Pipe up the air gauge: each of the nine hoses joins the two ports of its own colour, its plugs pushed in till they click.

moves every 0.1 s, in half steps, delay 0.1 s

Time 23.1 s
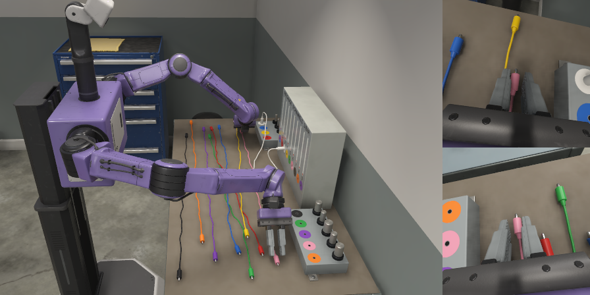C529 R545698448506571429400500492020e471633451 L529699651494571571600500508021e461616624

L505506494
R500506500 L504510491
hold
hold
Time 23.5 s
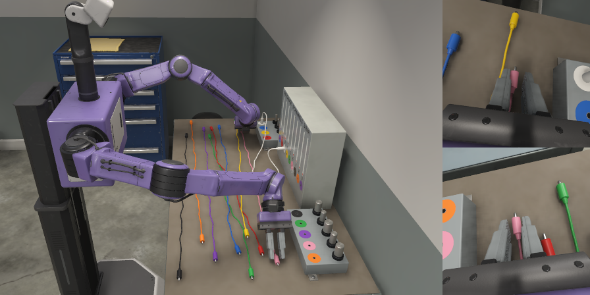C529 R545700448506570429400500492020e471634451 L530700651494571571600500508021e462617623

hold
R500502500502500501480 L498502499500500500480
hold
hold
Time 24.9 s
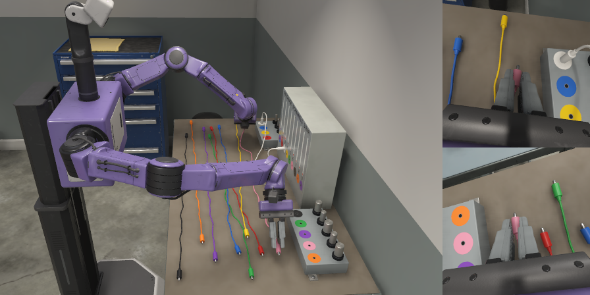C529 R545690450506580440400507499012e469630447 L531688641506571570600498492013e459608623

R508466509541518485500 L517444403498542499500e478454489
R510466507541518485500 L517448393498542499500e485462484
R509470504541518485500 L519452387498542499500e487470480
R512474504541518485500 L519458380497542498500e490474473
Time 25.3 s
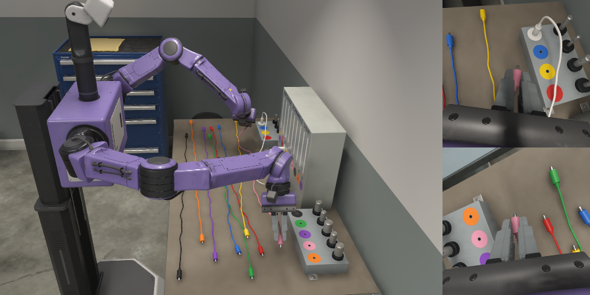C529 R547684452508592461402514513012e466627442 L534678624525571566594498467013e455599620

R513476502541518485500 L521464374497542498500e495482469
R514478501541518485500 L522468369497542498500e499488464
R517480500539518484500 L523474368498542499500e503496462
R517484500539518484500 L523480368500542497500e507502460
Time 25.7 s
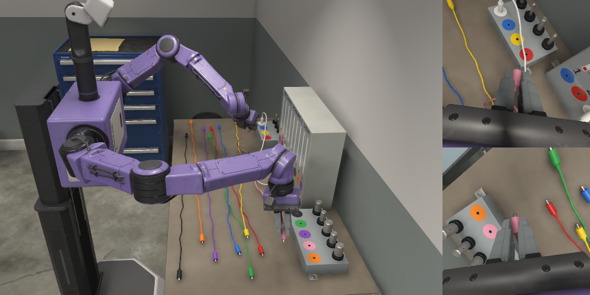C529 R549680452513598484406517528012e462627437 L538672602541572556583496444013e454596615

R520488500541518485500 L525484369498542496500e510508463
R520490500541518485500 L527490373497542498500e513512462
R523492499542518484500 L527496376497542498500e515518464
R526494499540518483500 L531504381497542498500e516524465
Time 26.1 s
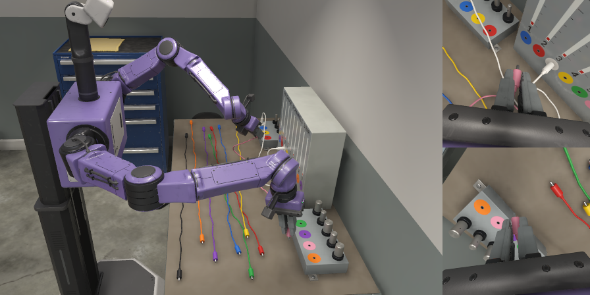C529 R553678452522597506411517543012e459628433 L543669578555572543566495425013e455597608

R526498499541518485500 L532510387497542498500e519532467
R527502500541518485500 L535514396497542498500e519534471
R530504503541518485500 L536520405498542496500e519538477
R533508502539518484500 L538526419498542496500
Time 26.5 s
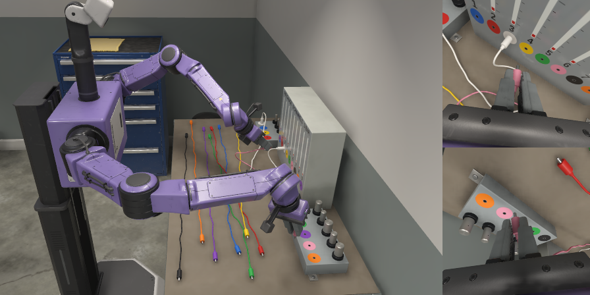C529 R558678452532591527418513556012e457631430 L548671558564572527545493411013e458602601

R535510503539518484500 L540532430498542496500
R536518505539518484500 L541534448497542498500
R538520506535516486500 L540536463497538498500
R534520505528512489500 L535530479498530499500
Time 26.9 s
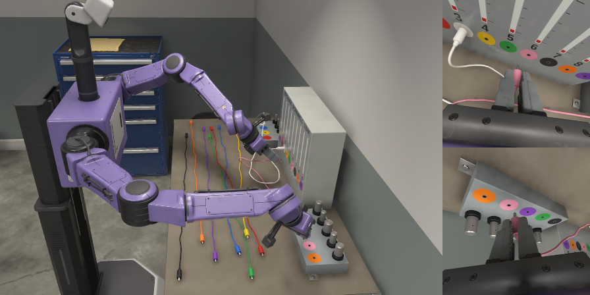C529 R564680453544578543426505567012e456636429 L555676546570571509520492402013e462609599

R526516505519508491500 L527524490500522497500
R514510501511506496500 L516512499
L506506502
hold
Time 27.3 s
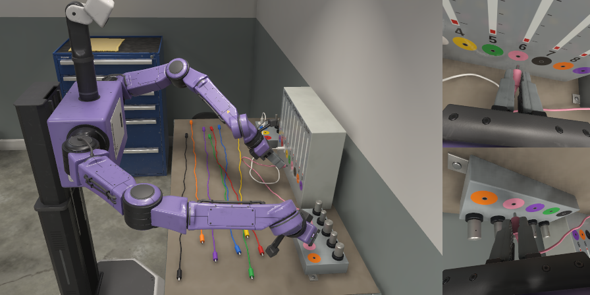C529 R568683453550571549430500571012e457640430 L560680544571570500508491401013e464614600

hold
hold
R499510502 L509500502499500502500
R497516500501498498500 L518500503
R497522500 L522500504
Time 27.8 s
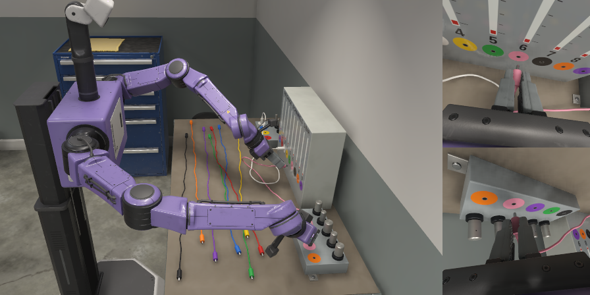C529 R568683453550571549430500571012e457640430 L560680544571570500508491401013e464614600

R500522500 L522502504
R503524500499500502500 L522502501
R503526500498500503500 L523502502
R504530498496500505500 L525502503501500498500
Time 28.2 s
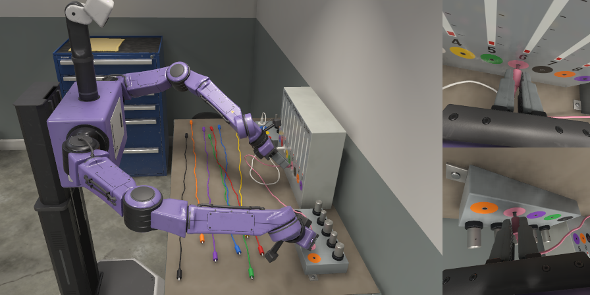C529 R568687453550570550429500571012e457642431 L564681544571571499508491401013e465618598

R507538498 L531504505
R508544496497500508500 L535506506501498496500
R510550497 L541506505
R511554496493498510500 L545508506502498494500
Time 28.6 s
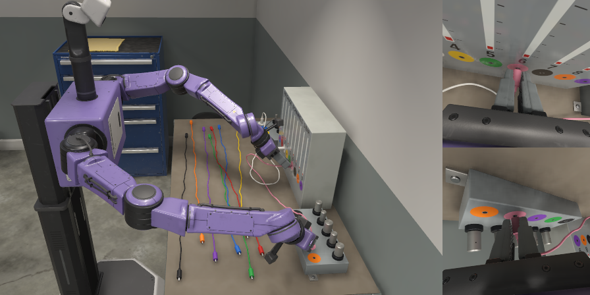C529 R568688453550570550429500571012e459643433 L565681545570571499508491401013e465621596

R511556496493498510500 L544508508502498494500
R511558496 L544510508
R511554496 L542510507
R505528496496500505500e488506489 L522506504500498497500e500498510
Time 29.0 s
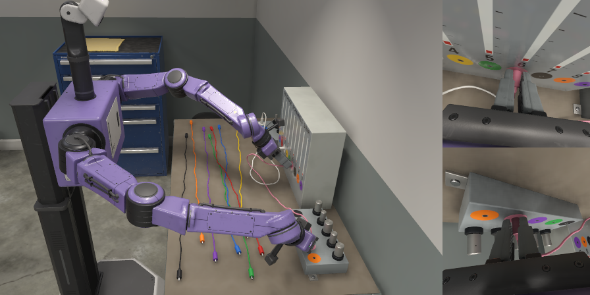C529 R568689453550571550429500570013e460643435 L566680545571571499508491401013e465623594

R500504500499502502500e476500472 L503502500500500500500
R498500499500502500500 L500500500
L500500500
R500498500 L500500500
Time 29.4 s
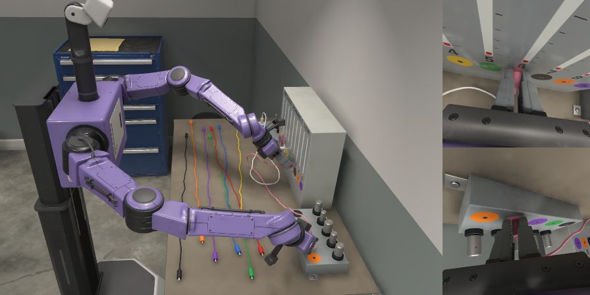C529 R568690453550571550429500571012e457644431 L567680545571571500508491401013e465621597

hold
hold
R500498500500500500510 L500500500500500500510
R500498500500500500508 L500500500500500500508
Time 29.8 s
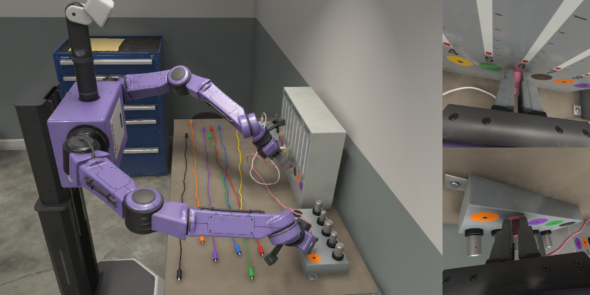C529 R568690453550571550429500571012e457643431 L567680545571571500508491401013e465620597

hold
hold
hold
L497500500
R500498500
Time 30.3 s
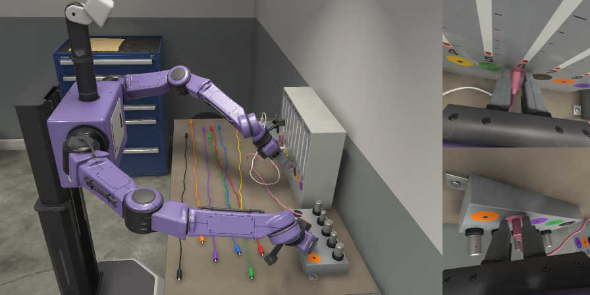C529 R568690453550571550429500571020e457643431 L567680544571571500508491401021e465620597

R495488496 L489490502
R489474492 L481480506
R478456486497498500500 L465464514500496500500
R468442483492496501500 L452454524500492500500
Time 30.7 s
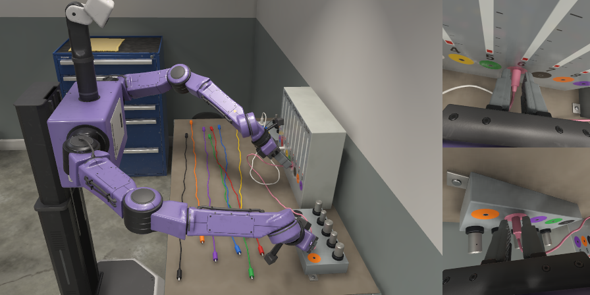C529 R568688453550571550429500571020e456643430 L565679545571571500508491401021e465618598

R460436487484492505500 L440450540502484501500
R454438495476488509500 L436450560500476503500e471430546
R451450506469486512500 L434456578500468503500e467434548
R451460516463484513500 L437462592500462503500e465438547
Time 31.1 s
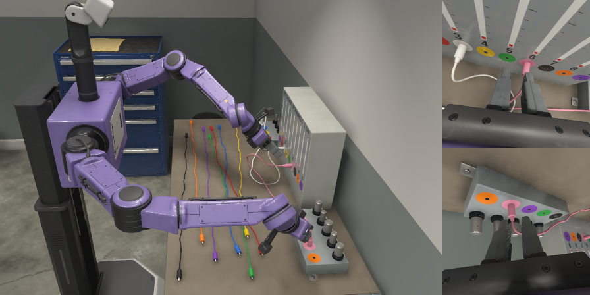C529 R561678450546576546427504568020e452637425 L556671551571571506516492402021e461606605

R449472525459482515500 L439470606503460502500e461442546
R449480535459482515500 L440474618503460502500e460448547
R449488542459482515500 L443484627502460504500e460456550
R450494547461482516500 L448490633502458504500e460464550
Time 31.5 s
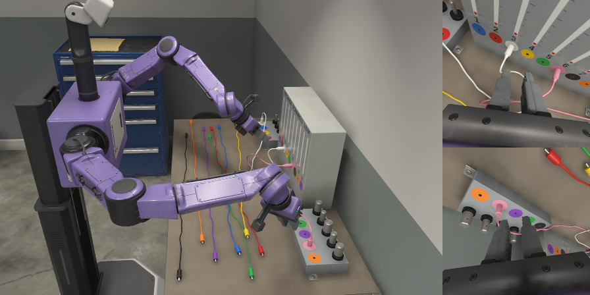C529 R552672454536588531419513558020e450631424 L545665568567571522538492408021e454596614

R451498553461480516500 L453498637502458504500e464472548
R453506557461480516500 L458504638502458504500e467480545
R454510558459482515500 L462508639502458504500e469486545
R455512561459482515500 L465512638503458502500e473492543
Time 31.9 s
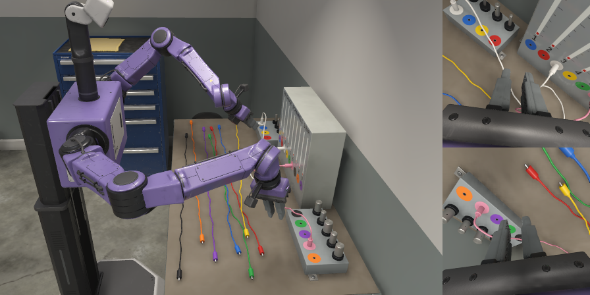C529 R543671463525596511412518544020e452627426 L536664592558572537559494420021e447590623

R458514561459482515500 L469518639503460502500e480498540
R458516561461482516500 L471524640503460502500e484502538
R460518557462482514500 L475528638502460504500e489508534
R462520554462482514500 L476532637502458504500e493514532
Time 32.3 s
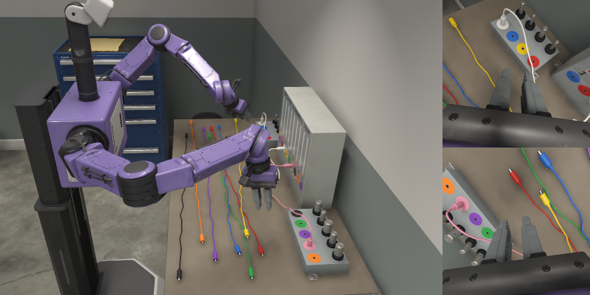C529 R535674474517598489406519529020e457623432 L530666616547572551577495436021e443589631

R466524549460482513500 L480536632503458502500e501520528
R468524546459482515500 L482542631503460502500e507526528
R471528539459482515500 L486546626503460502500e513532522
R475530531461482516500 L488552620503460502500e520538517
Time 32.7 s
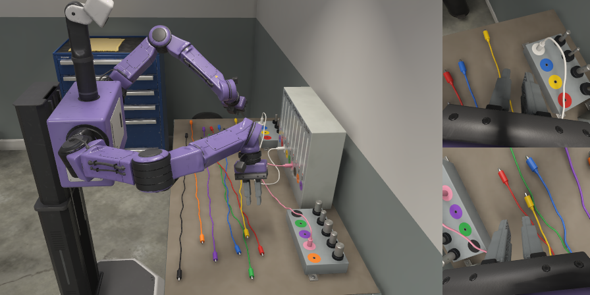C529 R529678483511594467402517514020e464620442 L526673640531572562590498457021e442592636

R479534519461482516500 L490554607503460502500
R481538509462482514500e526508552 L491556596502462501500
R488546496462482514500e524518548 L492556581502464501500
R491548488463484513500e522526541 L491554566502466501500
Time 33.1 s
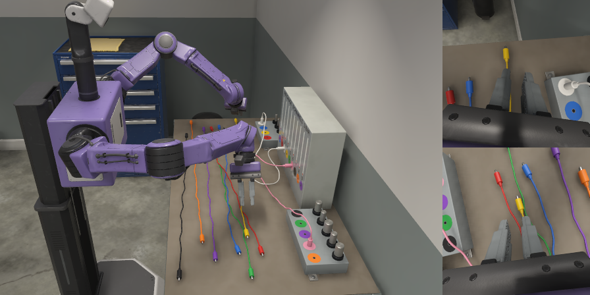C529 R525683487508584446400509500020e469619453 L524682660514572568598500481021e447600639

R498542483470486510500e516520532 L494546545502470501500
R498534483477490508500e510518520 L495534526502478501500
R500520487e506510512 L498518513
L498508503502494501500
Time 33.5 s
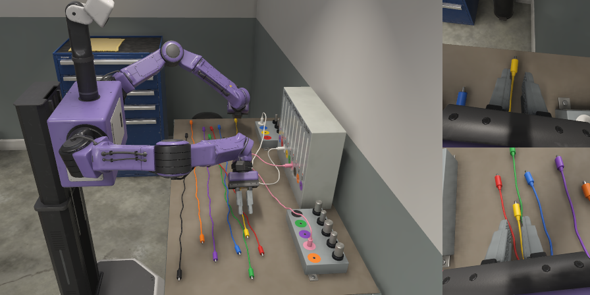C529 R524691485508572431401501490020e473623459 L523691670500571570600500500021e452608638

L500500500500498500500
L498500499
hold
hold
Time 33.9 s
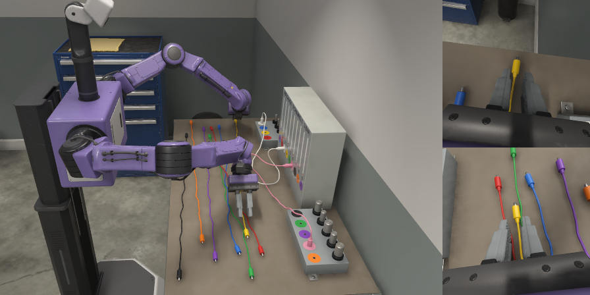C529 R524692484508571430401500489020e473624459 L523692670498571570600501503021e453609637

R504504478498498509500 L500504510
R508510459497498518500 L499508519
R511514448497498525500 L499512524
R508516459497500525500 L501512523
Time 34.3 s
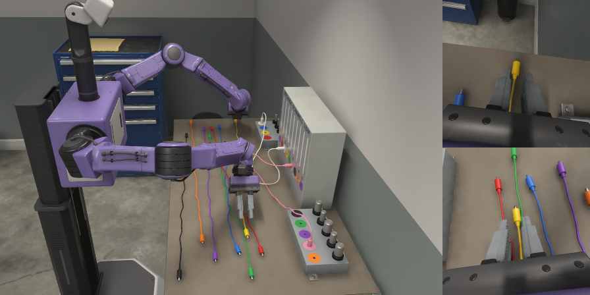C529 R524693481505571429401496488020e473624458 L523693672498571570600501502021e453609638

R504518471499500522500 L500512520501502498500
R499520482498500516500 L499512519
R498522489499498512500e503524500 L499512514
R499524494 L499512512
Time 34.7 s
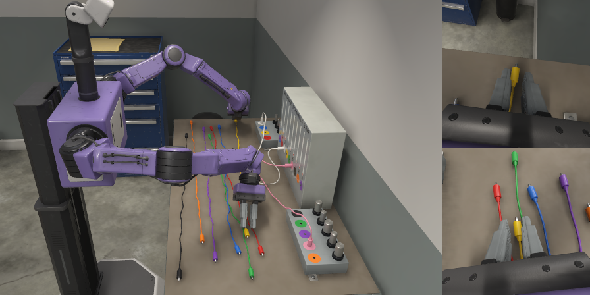C529 R526696475496570428402482489020e473627458 L523695676499571571600500502021e453611639

R510518497 L500512510
R517510500 L500512507
R522500504 L500514507
R521500505500500497500 L499514504
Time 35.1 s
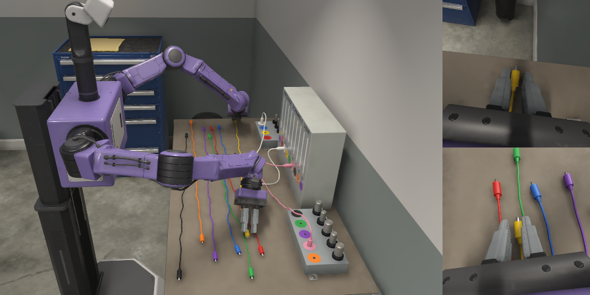C529 R527699474494569428403479488020e474631459 L523697678499571571600500501021e453612640

R515502506501500488500 L500514503
R505504506502500477500 L502512501
R500506507504500468500 L500508500
R497506508504500468500
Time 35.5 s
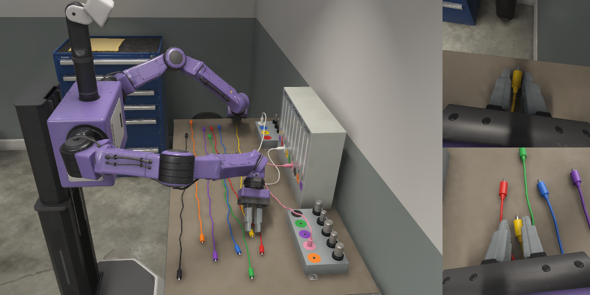C529 R530699475498570428402485488020e474631460 L523700678499571571600500501021e454614640

R498504506504500478500e494500481
hold
R500502503
R500502503500500500480 L500502500500500500480
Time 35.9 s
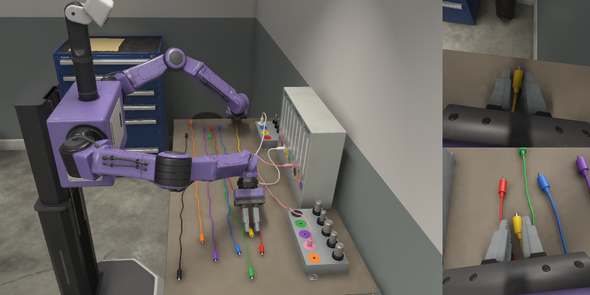C529 R529700476509571430401500488020e473630456 L523700678499571571600500501021e454614639

hold
R500502500
hold
hold
hold
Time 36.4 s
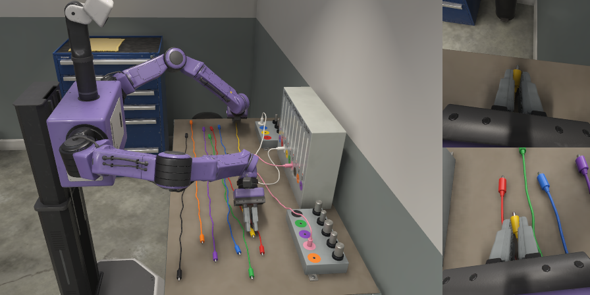C529 R529700476509570430401500488012e473631456 L523700678499571571600500501013e454614639

R502486504500498500500 L501486496498500499500
R502470511500494500500 L503472490495498496500e487484510
R502450524501486498500 L504456481488494493500
R502442534501478498500 L503452475478490489500
R507440545501472498500e497478500 L504452468472486487500
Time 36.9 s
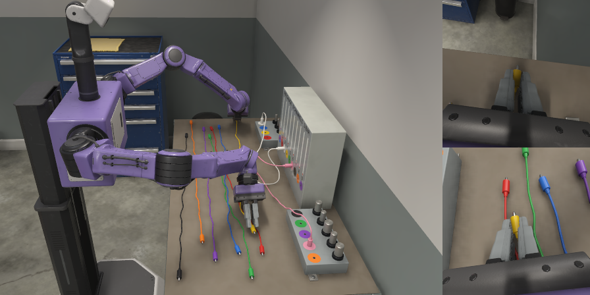C529 R529696478511571430401500484012e473628456 L523696677500573569600498503013e452612641

R510442554500466500500e497484500 L507458463468484483500
R512444564503464500500 L511464461466482482500
R515446571503462500500 L514466458464482481500
R516450576501462498500 L515468456464482481500
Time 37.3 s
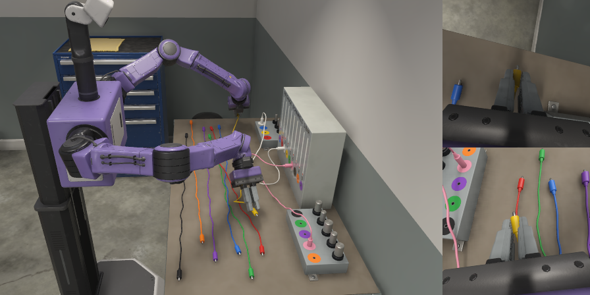C529 R531685487525571434406501465012e472624456 L524688670501584554599490513013e447607644

R516454582501462498500e507494525 L516470452463482483500
R516458589501462498500e509500529 L519474451463482483500
R518464590501462498500e509504529 L519478451463482483500
R518468593502462497500e511504536 L521480451464482481500
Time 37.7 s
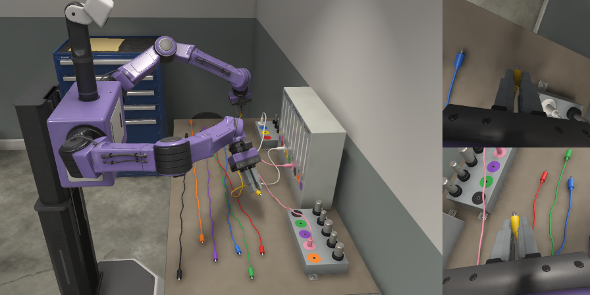C529 R534677501540572443417502445012e473622460 L527683662506593535595483527013e444605647

R519472596504462498500e509506534 L521482451464482481500
R520476597504462498500e510510537 L523482449464482481500
R520480597503462500500e511514543 L525484449466482482500
R522486598501462498500e509516544 L527486450466482482500
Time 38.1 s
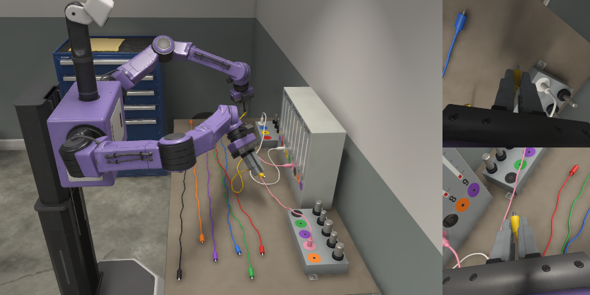C529 R537672518552572455432504427012e475623467 L531680653515598515589480541013e441605650

R523490597502462497500e509520544 L529490451464482481500
R524496595502462497500e506518539 L527492453464482481500
R525500591502462497500e506520539 L528494456464482481500
R527506587502462497500e504522535 L529498457464482481500
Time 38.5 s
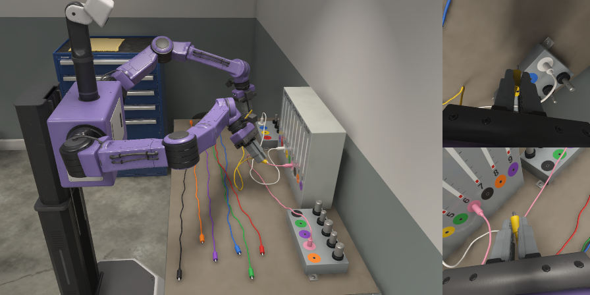C529 R541669536562572468450505413012e476626475 L536678645525597496581481555013e440607652

R529512581504462498500e503520532 L533500459464482481500
R530518577504460498500e502524524 L533504462464484481500
R532520571504460498500e502522521 L535506466464484481500
R534524562502460497500e503526520 L534510471464482481500
